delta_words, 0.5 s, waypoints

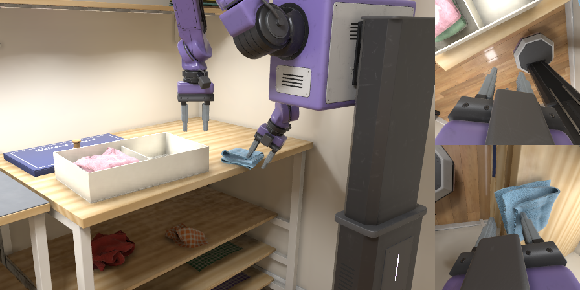R 145 443 1396, -41 89 20, -80 -46 38, 54. L -58 264 1129, 0 100 -1, 99 0 14, 45. Base. Camera 455, 0 27 96, 100 -1 0

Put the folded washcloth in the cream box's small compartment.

R left 3 up 1 away 1 tipaway 0 close 10 L right 0 B500500500
